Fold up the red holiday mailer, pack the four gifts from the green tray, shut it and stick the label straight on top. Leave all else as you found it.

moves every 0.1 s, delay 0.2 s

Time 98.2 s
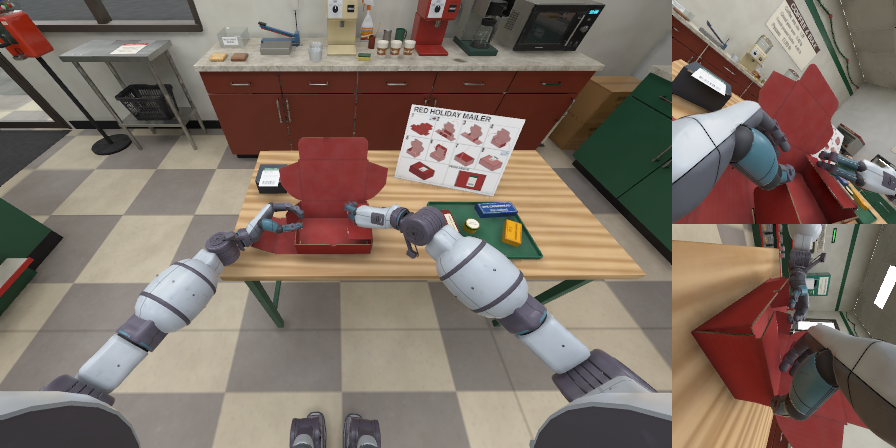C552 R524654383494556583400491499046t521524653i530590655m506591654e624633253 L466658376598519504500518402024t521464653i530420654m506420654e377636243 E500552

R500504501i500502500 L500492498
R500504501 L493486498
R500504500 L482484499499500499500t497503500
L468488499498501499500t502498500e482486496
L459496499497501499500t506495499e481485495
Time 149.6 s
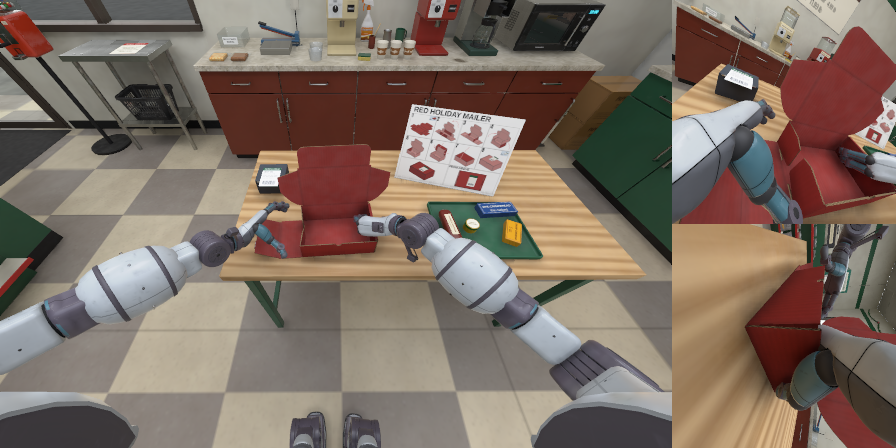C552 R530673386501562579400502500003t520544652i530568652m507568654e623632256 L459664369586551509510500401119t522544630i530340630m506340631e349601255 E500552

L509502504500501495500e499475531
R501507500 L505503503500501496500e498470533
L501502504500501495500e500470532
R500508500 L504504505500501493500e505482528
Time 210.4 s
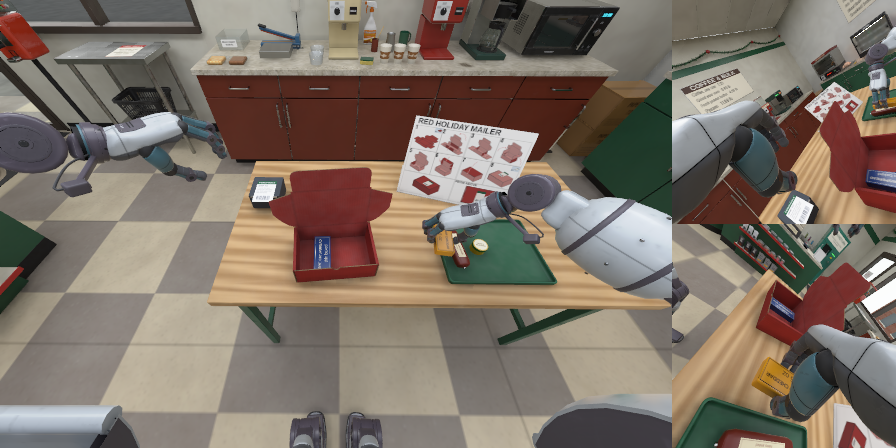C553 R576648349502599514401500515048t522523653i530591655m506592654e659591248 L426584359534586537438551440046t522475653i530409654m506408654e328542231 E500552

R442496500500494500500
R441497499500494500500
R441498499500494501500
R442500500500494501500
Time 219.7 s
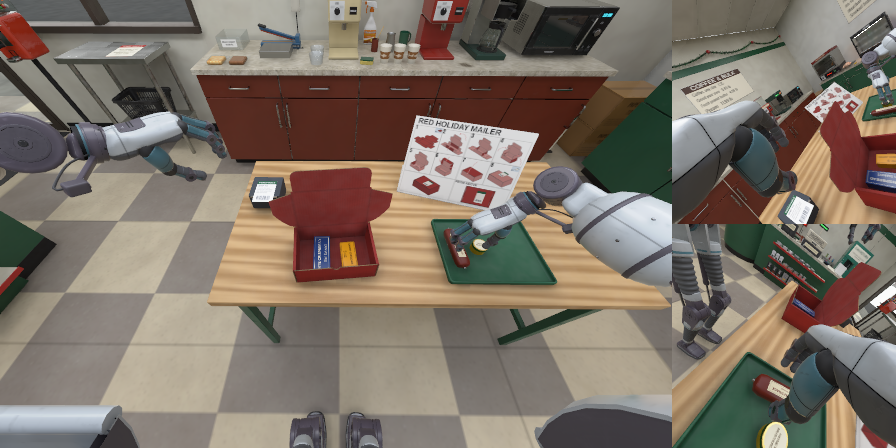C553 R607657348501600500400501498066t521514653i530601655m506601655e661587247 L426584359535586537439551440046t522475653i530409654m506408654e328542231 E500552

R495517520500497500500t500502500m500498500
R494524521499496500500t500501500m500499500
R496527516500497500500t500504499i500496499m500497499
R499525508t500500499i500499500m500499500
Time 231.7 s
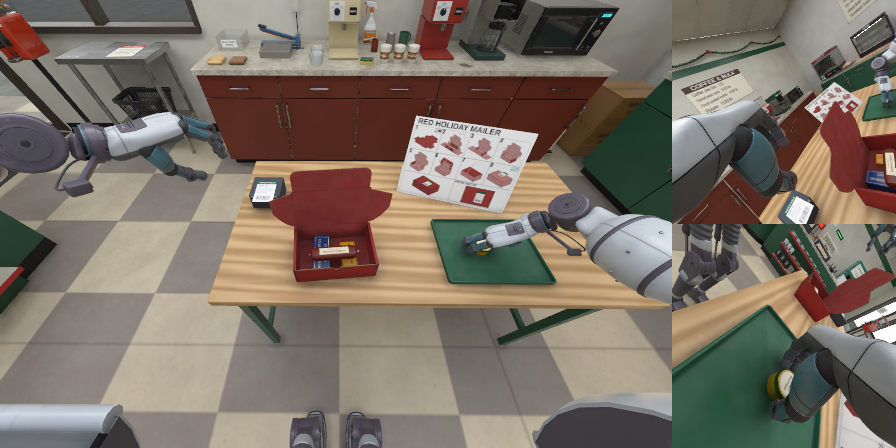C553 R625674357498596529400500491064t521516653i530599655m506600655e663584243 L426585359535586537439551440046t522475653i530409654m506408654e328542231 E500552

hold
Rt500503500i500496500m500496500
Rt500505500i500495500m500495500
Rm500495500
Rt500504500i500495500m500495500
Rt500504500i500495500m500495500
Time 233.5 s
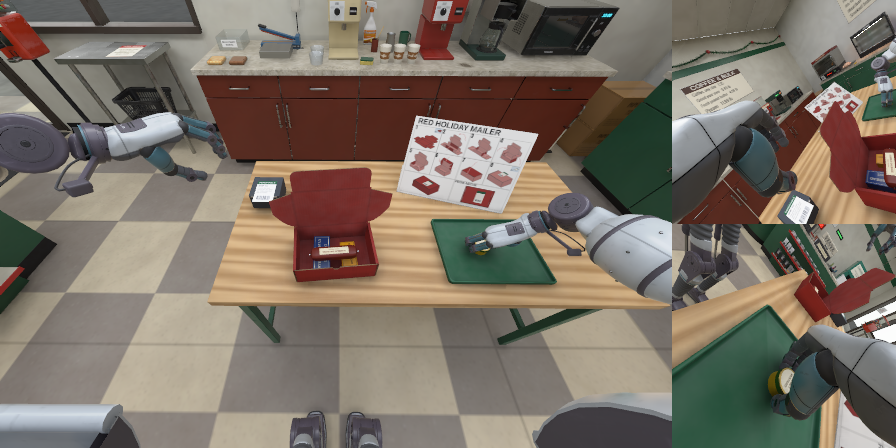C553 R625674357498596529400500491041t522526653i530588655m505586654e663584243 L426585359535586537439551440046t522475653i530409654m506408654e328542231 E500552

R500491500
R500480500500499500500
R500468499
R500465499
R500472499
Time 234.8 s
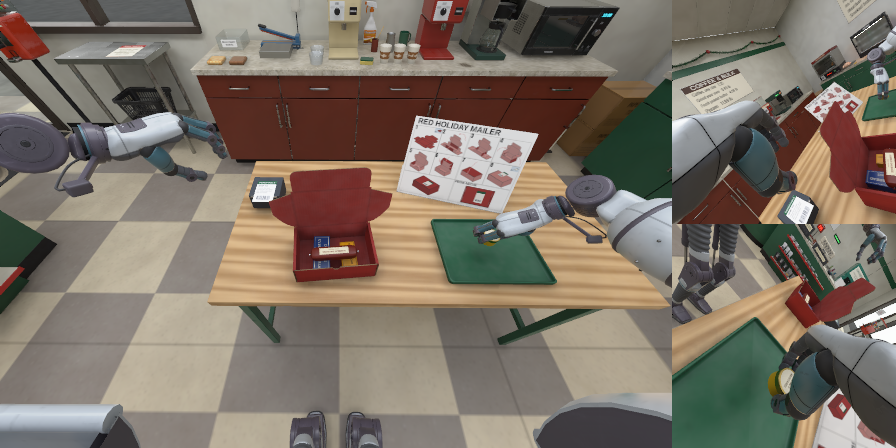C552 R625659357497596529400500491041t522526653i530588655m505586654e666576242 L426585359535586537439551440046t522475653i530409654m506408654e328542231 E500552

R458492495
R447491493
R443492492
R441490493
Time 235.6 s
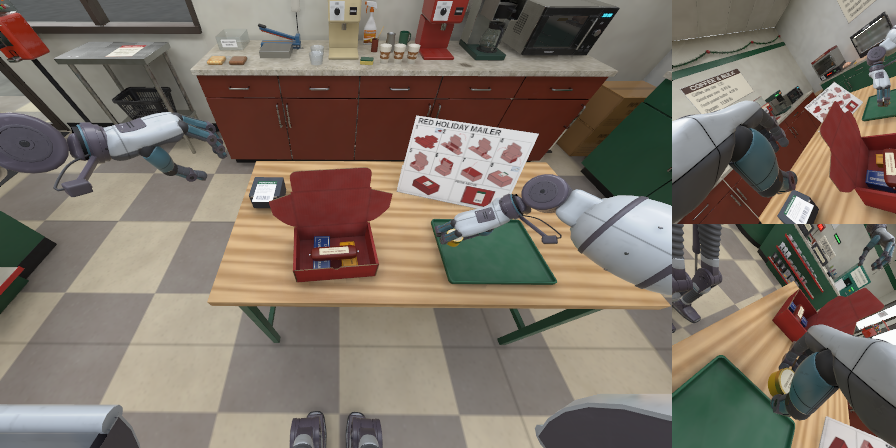C553 R586652352498596529400501491041t522526653i530588655m505586654e664580245 L426585359535586537439551440046t522475653i530409654m506408654e328542231 E500552

R442492495501500501500
R440493496
R440494497
R440495499
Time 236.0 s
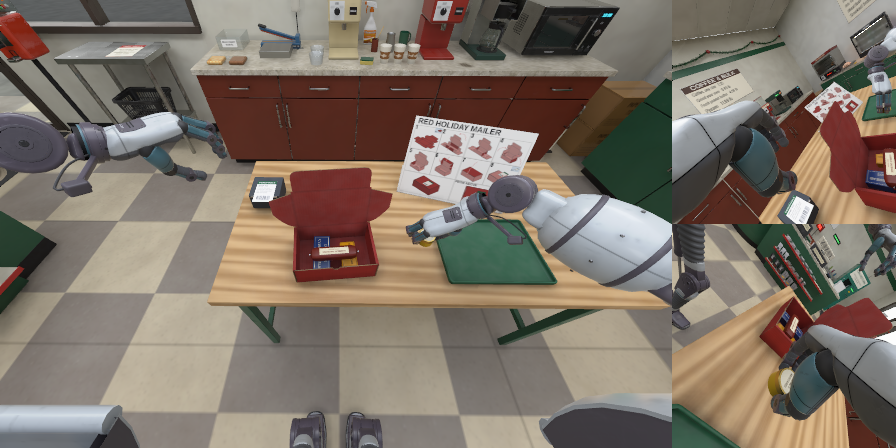C553 R563648349498596529400500491041t522526653i530588655m505586654e659588252 L426584359535586537438551440046t522475653i530409654m506408654e328542231 E500552

R441497501
R441499503
R440500503
R440500504
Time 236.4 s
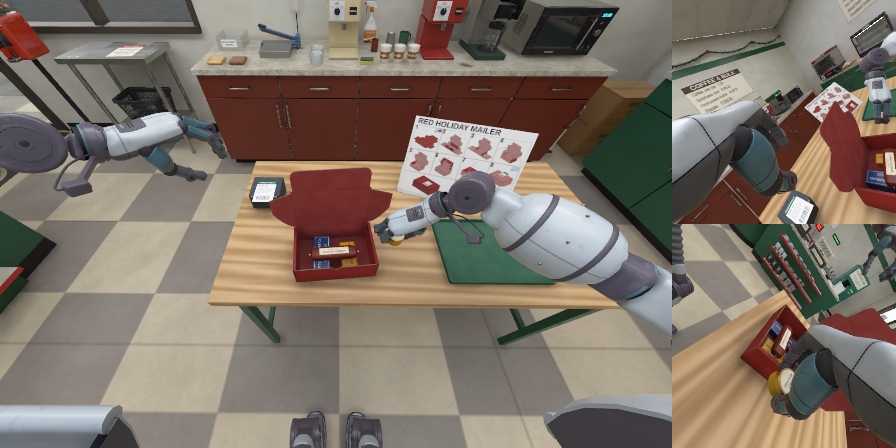C553 R539647350498596529400500491041t522526653i530588655m505586654e648600264 L426585359534586537438551440046t522475653i530409654m506408654e328542231 E500552

R440500504
R441501504
R441501504
R441501504
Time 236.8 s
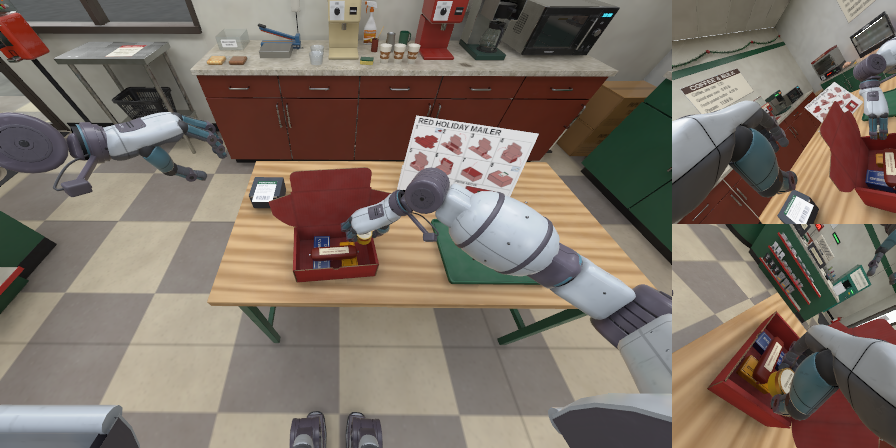C553 R515647351497596529400500491041t522526653i530588655m505586654e632611278 L426585359534586537438551440046t522475653i530409654m506408654e328542231 E500552

R442502505500501501500
R448511509
R458523514
R475533516
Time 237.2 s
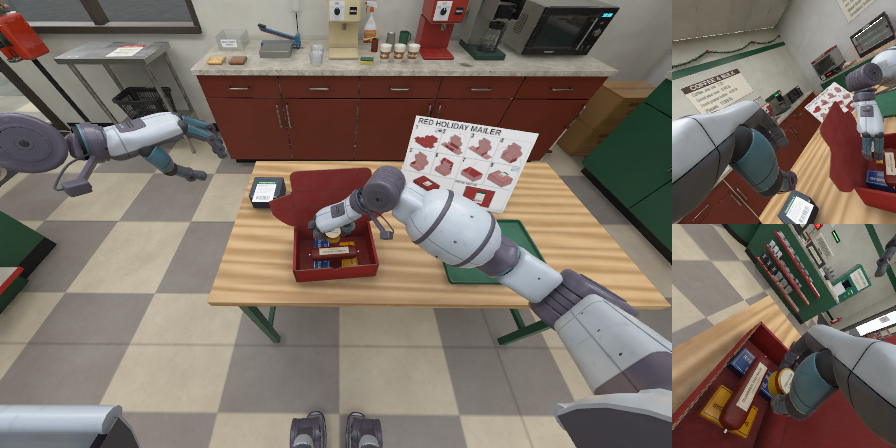C553 R492649354497596529400500491041t522526653i530588655m505586654e614619289 L426585359534586537438551440046t522475653i530409654m506408654e328542231 E500552

R490537515
R500533509501500500500
R503524504
R502516500
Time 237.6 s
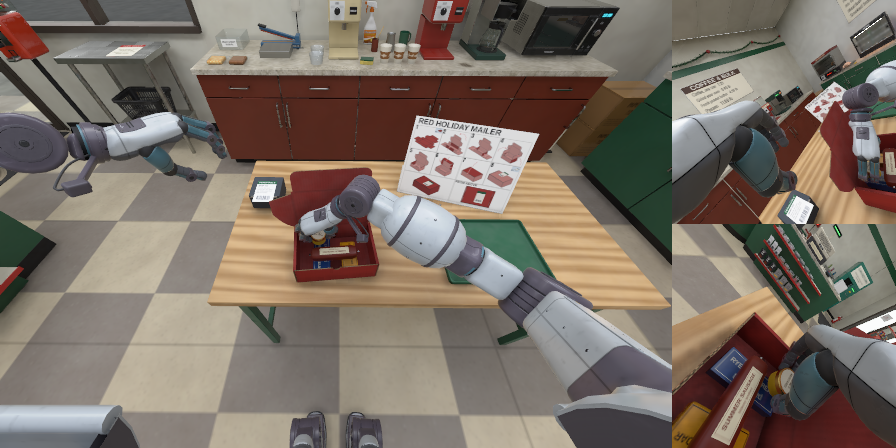C553 R485662359497596529400500491041t522526653i530588655m505586654e606623290 L426585359535586537439551440046t522475653i530409654m506408654e328542231 E500552

R501511499
R500506500
hold
R501501500
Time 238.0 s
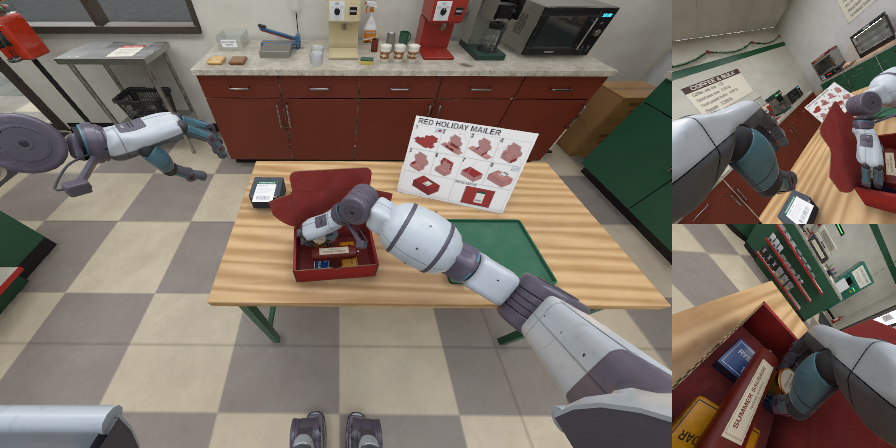C552 R485667359497596529400500491041t521526653i530587654m505586654e606625288 L426584359535586537439551440046t522475653i530409654m506408654e328542231 E500552

hold
hold
Rt501510499i499493499
Rt500504500i500497500m500499500
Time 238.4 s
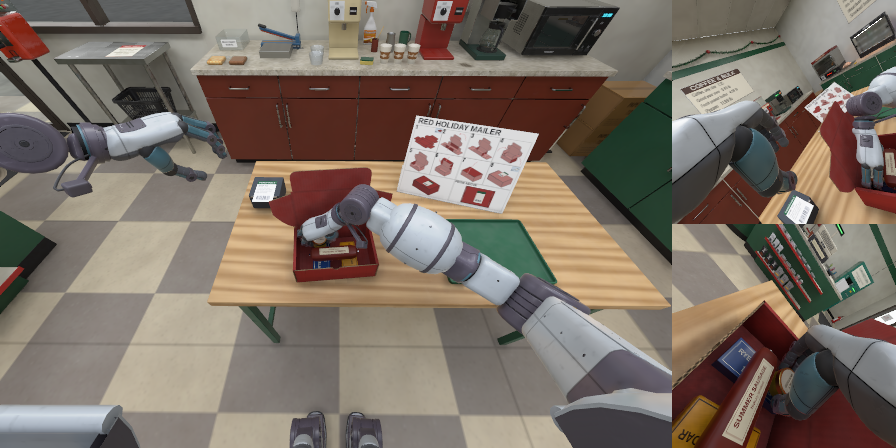C552 R485667359497596529400500491041t521526653i530587654m505586654e606625288 L426585359535586537439551440046t522475653i530409654m506408654e328542231 E500552

Rt500499500i500501500m500501500
hold
Rt500499500i500501500m500501500
Ri500501500m500501500
Rt500498500i500502500m500503500
Rt500495500i500507500m500507500
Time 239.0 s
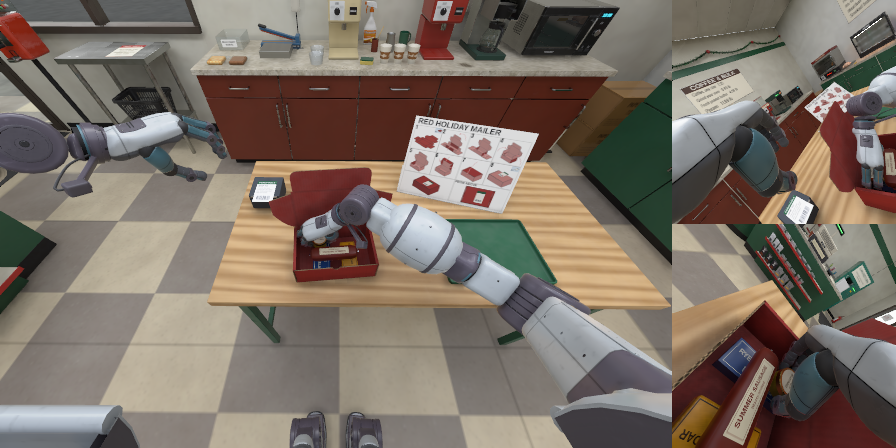C553 R485667359497596529400500491045t521523653i530590655m505588655e606625288 L426585359535586537439551440046t522475653i530409654m506408654e328542231 E500552

Rt500493500i500508500m500510500
Rt500495500
hold
hold
hold
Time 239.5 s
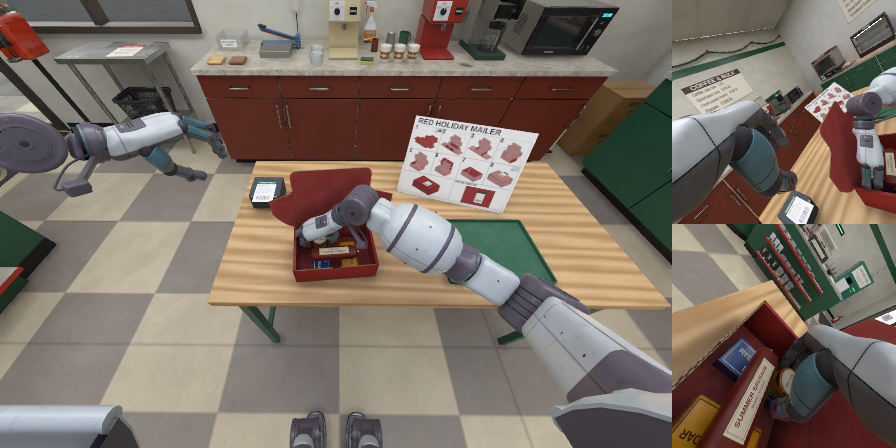C553 R485667359497596529400500491060t521517653i530598655m505598655e606625288 L426584359535586537439551440046t522475653i530409654m506408654e328542231 E500552

R500499500t501500500m501501500
R500498500
R500493499
R500486498
R500480497
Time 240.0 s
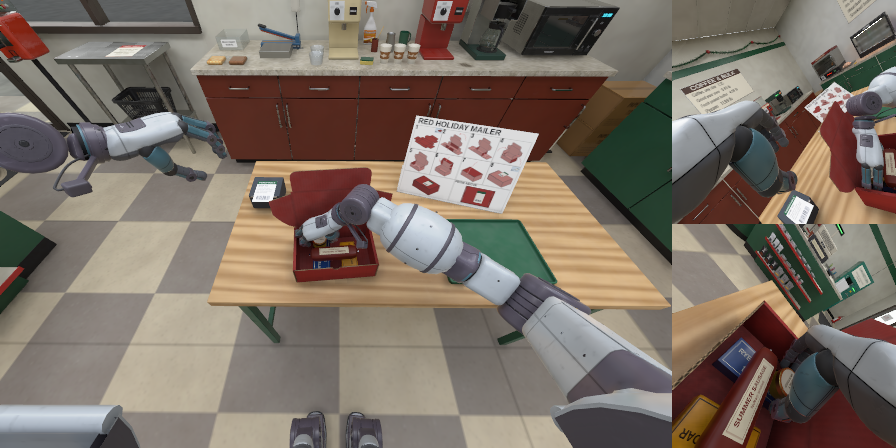C553 R485666359497596529400500491060t521517653i530598655m506598655e606625288 L426585359535586537439551440046t522475653i530409654m506408654e328542231 E500552

R500477497
R500477496
R500476496
R502477494499501501500
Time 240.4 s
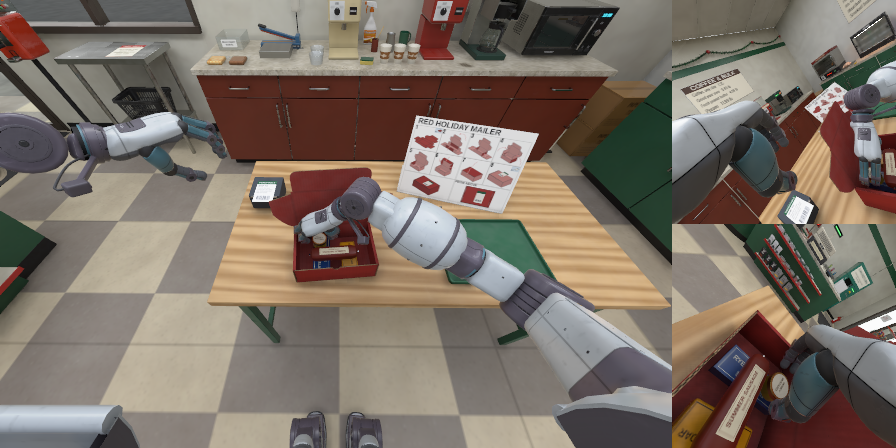C553 R485658358497595530400500491060t522517653i530598655m506599655e607622290 L426584359535586537439551440046t522475653i530409654m506408654e328542231 E500552

R505477493498502501500
R513476488496505503500
R520473483493508505500
R528472478490511507500
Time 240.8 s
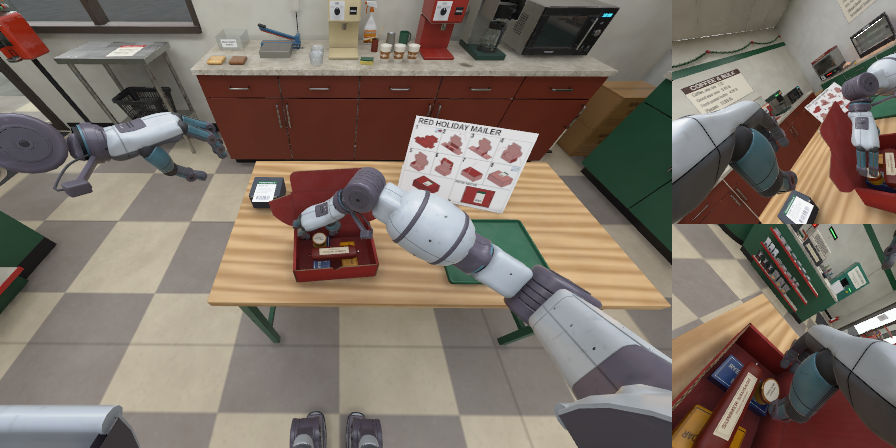C553 R487648354496596527400498494060t522517653i530598655m506599655e611620290 L426585359535586537439551440046t522475653i530409654m506408654e328542231 E500552

R533472475489512508500
R536472474488513508500
R538471477489514509500
R541469484492516509500
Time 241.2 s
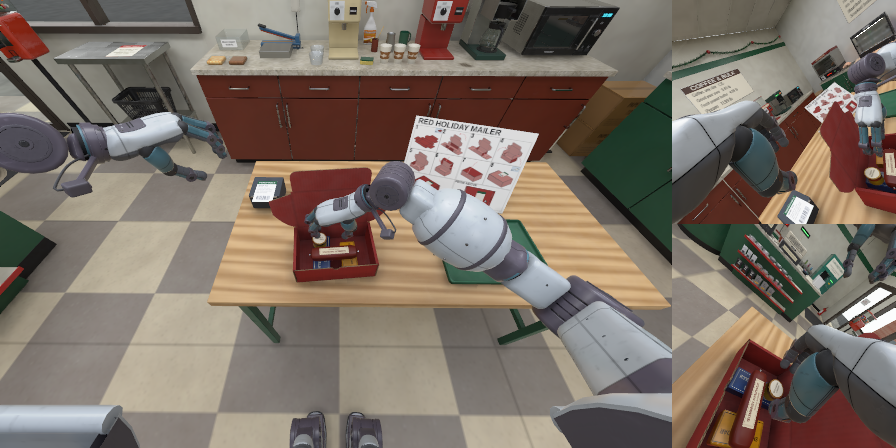C553 R500637345490598515401488512060t522517653i530598655m506599655e624617280 L426585359535586537439551440046t522475653i530409654m506408654e328542231 E500552

R545469490495517508500
R546467499498518507500
R547467507501518507500
R546468513504518507500
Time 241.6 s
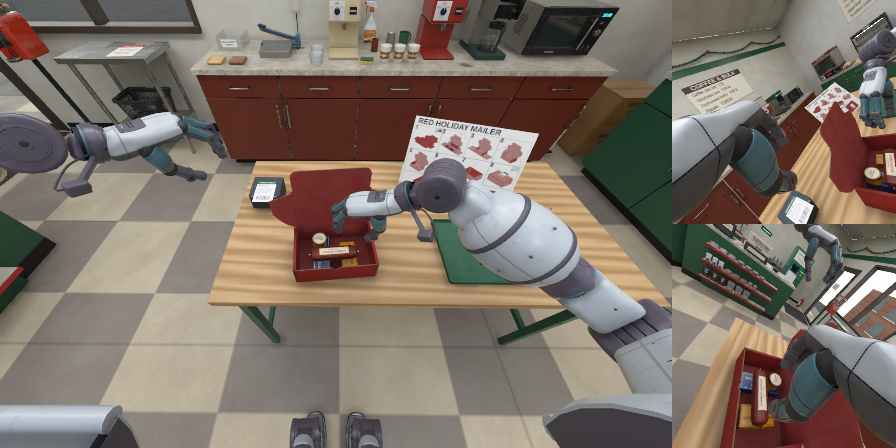C553 R516624340481598510409479535060t522517653i530598655m506599655e640610266 L426584359535586537439551440046t522475653i530409654m506408654e328542231 E500552

R546468515505518506500
R546468515505518505500
R546467515505518505500
R545468514505518506500
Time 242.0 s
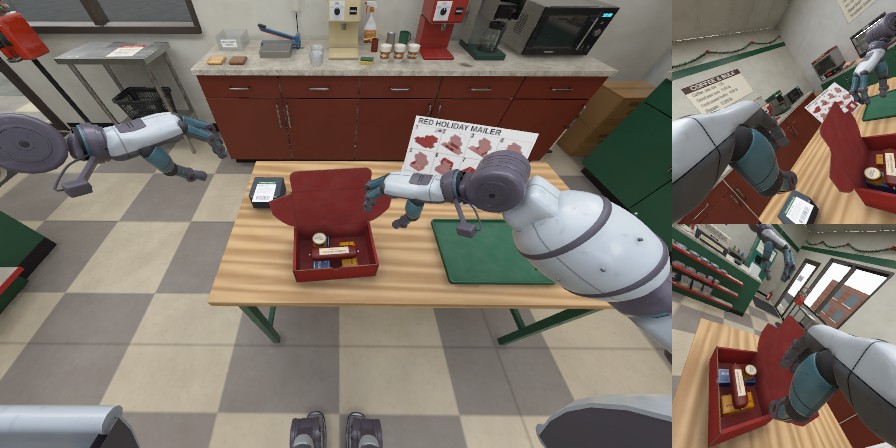C553 R535611346477595521423469555060t522517653i530598655m506599655e653599253 L426584359535586537439551440046t522475653i530409654m506408654e328542231 E500552

R545468515506518506500
R545468515506518505500
R545468515505518505500
R543470514505517505500
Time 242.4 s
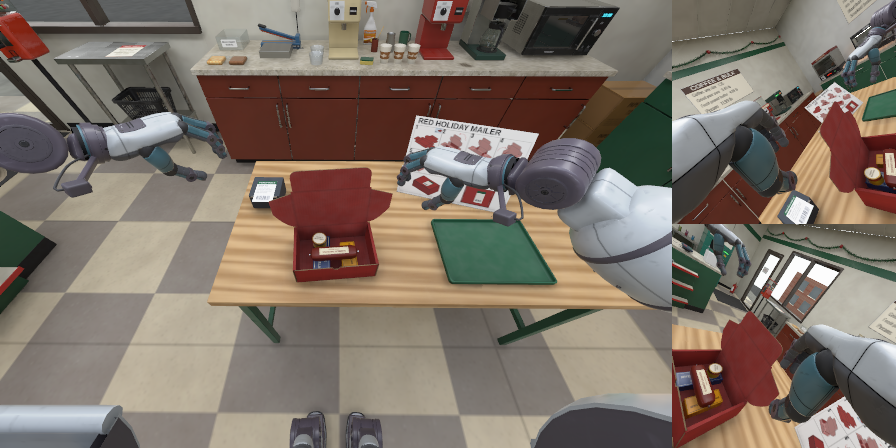C552 R553598352476591533441459570060t522517653i530598655m506599655e662588240 L426584359535586537439551440046t522475653i530409654m506408654e328542231 E500552

R539472513505516505500
R530479510504512503500
R520486507502508502500
R510494504501505501500
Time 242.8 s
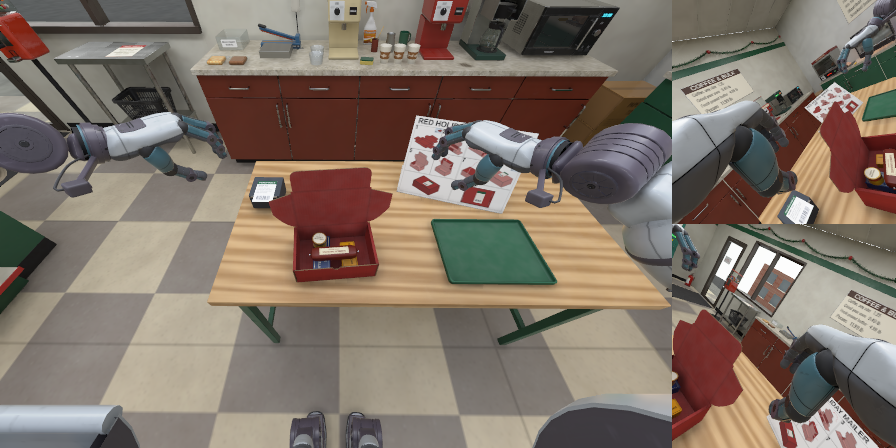C552 R568586358478587543460451577060t522517653i530598655m506599655e665582232 L426584359535586537439551440046t522475653i530409654m506408654e328542231 E500552

R504498502501502500500
hold
hold
hold
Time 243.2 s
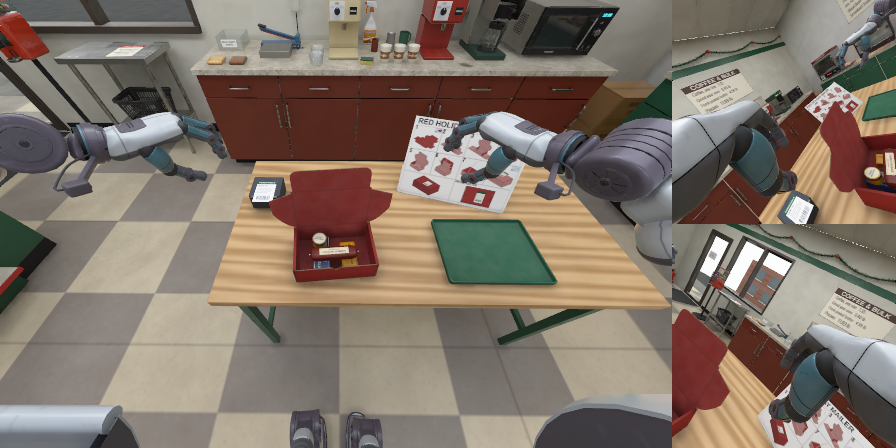C553 R571584359479587545463450578060t522517653i530598655m506599655e665582231 L426585359535586537439551440046t522475653i530409654m506408654e328542231 E500552

B497499501
B488495507
B473489515
B459483522
B452481524
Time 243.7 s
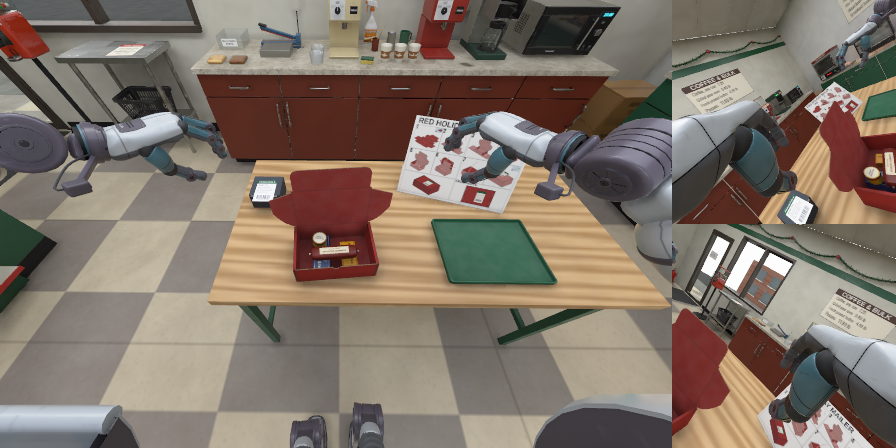C553 R571585358479587545463450579060t522517653i530598655m506599655e667582228 L426585358535586537439551439046t522475653i530409654m506408654e329542226 E500552

B455482523
B466486518
B482492510
hold
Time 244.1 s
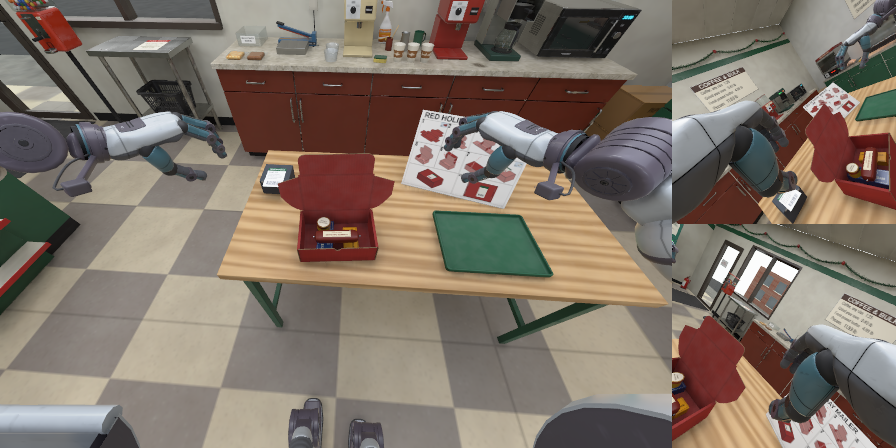C552 R571584359479586546463449578060t522517653i530598655m506599655e665583233 L426583359534586538438551440046t522475653i530409654m506408654e328542231 E500552

hold
hold
hold
hold
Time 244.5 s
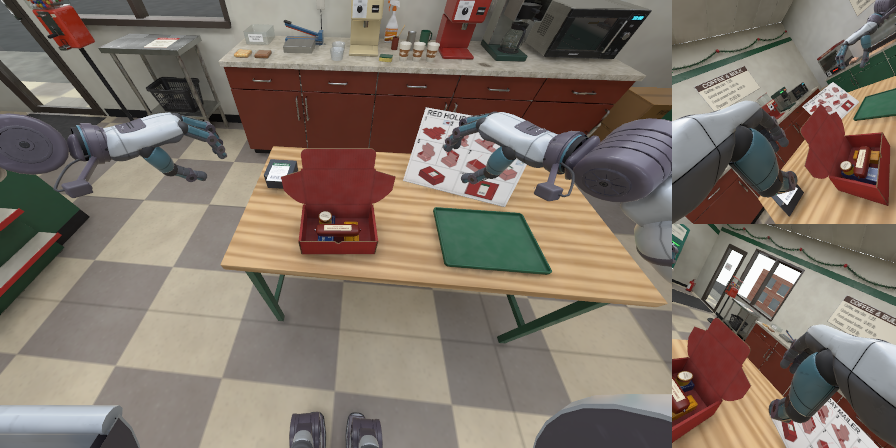C553 R571585358479587545463450579060t522517653i530598655m506599655e665582229 L426585358535586537439551440046t522475653i530409654m506408654e328542230 E500552

hold
hold
hold
hold
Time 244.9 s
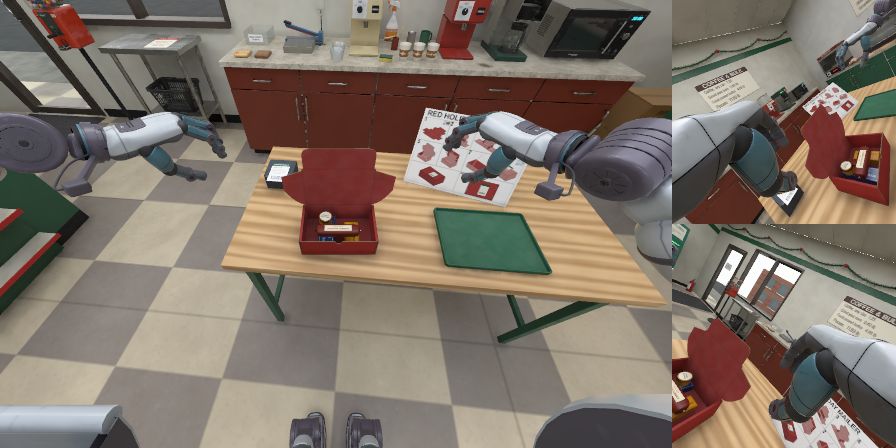C552 R571584359479586546463450578060t522517653i530598655m506599655e665583231 L426584359535586538439551440046t522475653i530409654m506408654e328542232 E500552

hold
R500504502501500501500t500503500i500497500m500497500 L501503502501498499500
R499508506502501502500t500505500i500495500m500495500 L503508507501496498500
R499512510502501502500t500505500i500495500m500495500 L503512510501495498500
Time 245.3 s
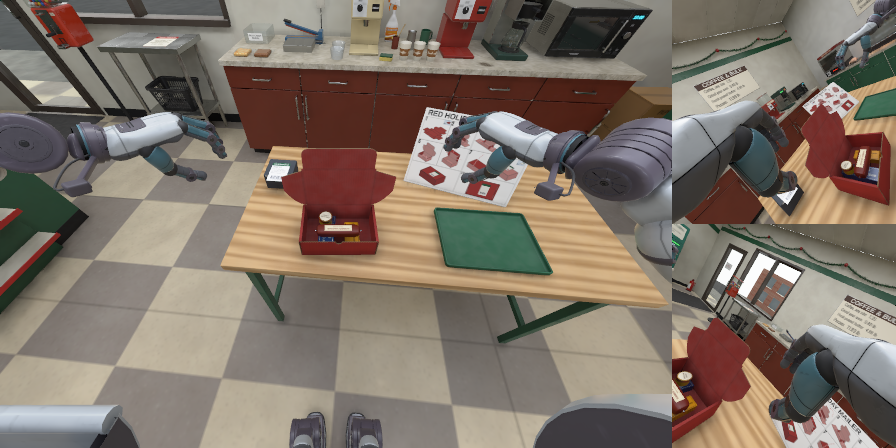C553 R571585359479587545463450578060t522517653i530598655m506599655e665583231 L426585359535586537439551440046t522475653i530409654m506408654e328542231 E500552

R498511510502501502500t500505500i500496500m500495500 L503512511502495498500
R499510510502501502500t500501500i500499500m500499500 L502511510502495497500
R498510508502501502500t500505499i500496499m500498499 L503510508502496497500
R499510508503501502500t500501500i500499500m499499500 L502510508502495498500
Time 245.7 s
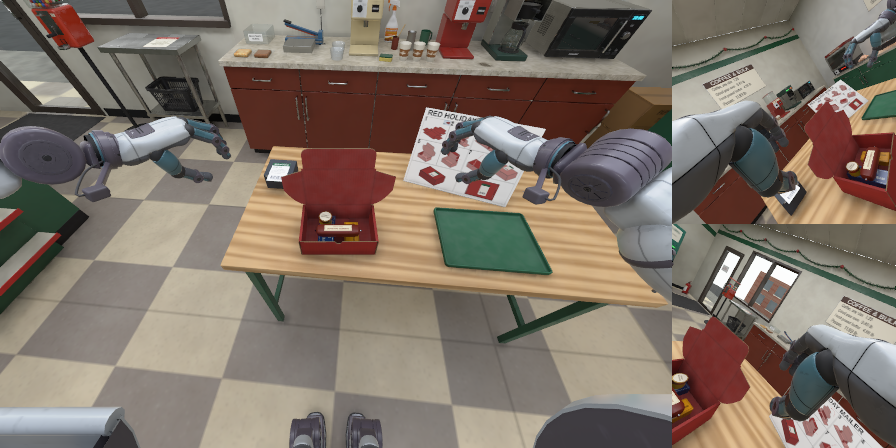C553 R571589362477585548466447577049t522523653i530592655m506593655e662590231 L427589363535584542444554437046t522475653i530409654m506408654e328542234 E500552

R498511508503501502500t500503500i500497500m500498500 L502510509502495498500
R499510509502501502500t500499500i500501500m500501500 L503509509502496498500
R499509508502501502500m500499500 L503508508501497498500
R499508507m499500500 L502508507501497498500
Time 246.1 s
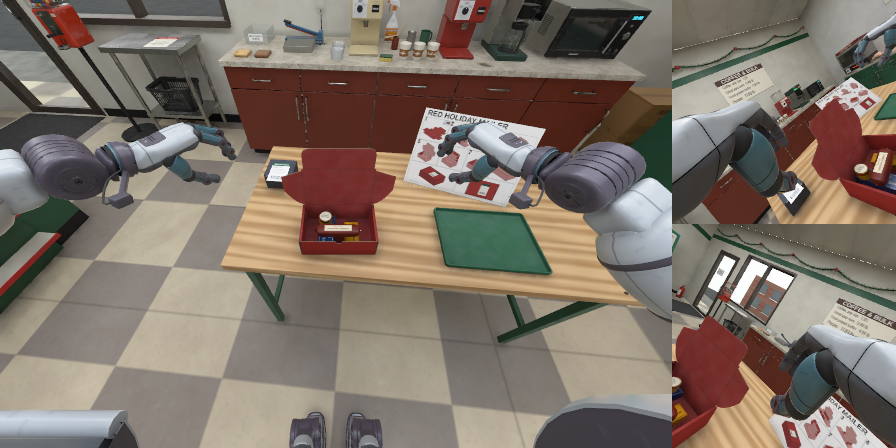C552 R570593366475582551468443576045t522525653i530590655m506591654e659597232 L428593367535582546450557435046t522475653i530409654m506408654e329542238 E500552

R498508506502501501500m500499500 L501508506501496498500
R499507506502501502500 L501507506502496498500
R499508507 L502507506502496498500
R500508507501501502500 L502506507502497498500
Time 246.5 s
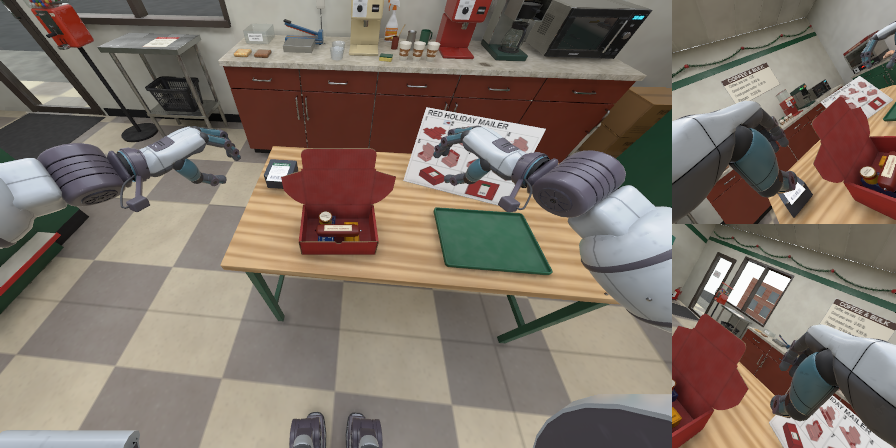C553 R569596369474581553470441575047t522524653i530591654m506591654e656602232 L429596369535581548455559434046t522475653i530409654m506408654e329545240 E500552

R499508507502501501500 L502507507501497498500e501506506
R499509507502501501500 L502507507501497498500e501506506
R498511509503501502500 L503509509502495497500e502509508
R498516514504501503500 L505515513503493496500e504515513
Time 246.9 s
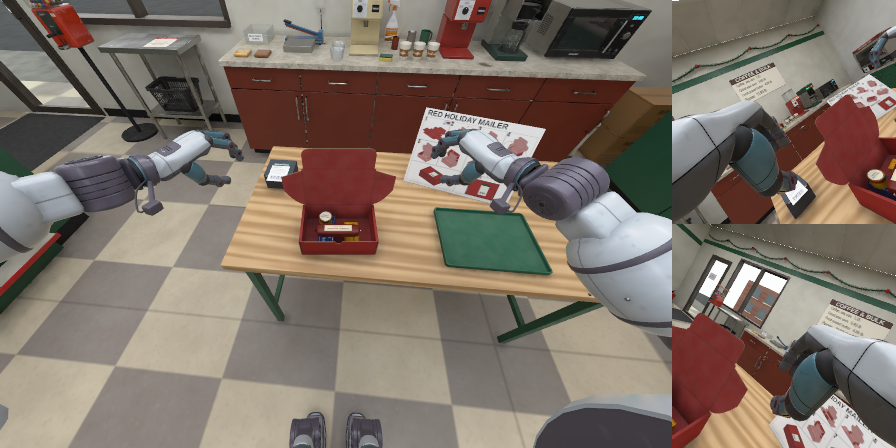C553 R569599371473579555472439574046t522524653i530591654m506591654e653607232 L430599372535579551459562433046t522475653i530409654m506408654e330548242 E500552

R496523518504502504500 L507521518504491495500e506521519
R495527523505503505500 L509526522504489494500
R491530529506504505500 L512530528505488494500
R488534533507506505500 L516533532506487494500
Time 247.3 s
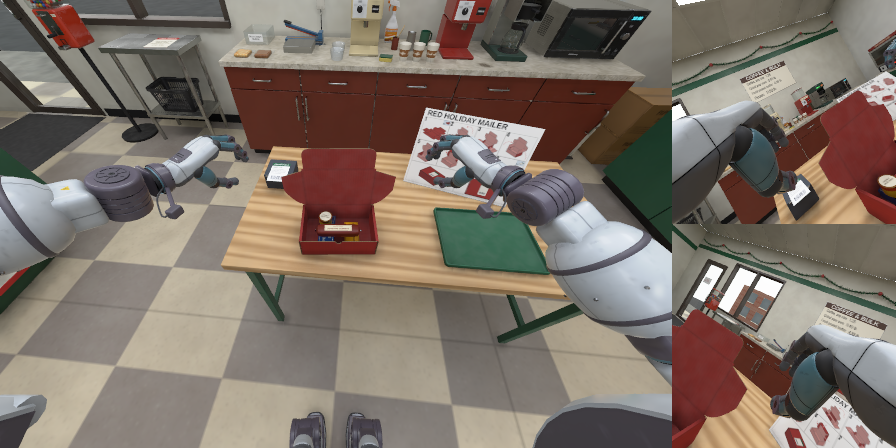C552 R568606378471575559477434572046t522524653i530591654m506591654e645617234 L432605378534575557469566432046t522475653i530409654m506408654e332556249 E500552

R483535534506507504500 L520535534506488495500
R480533533506508503500 L521533535505489496500e525541539
R479528532505508502500 L521529533505491498500e526536537
R481525527504507502500 L520525528504492499500e525531532
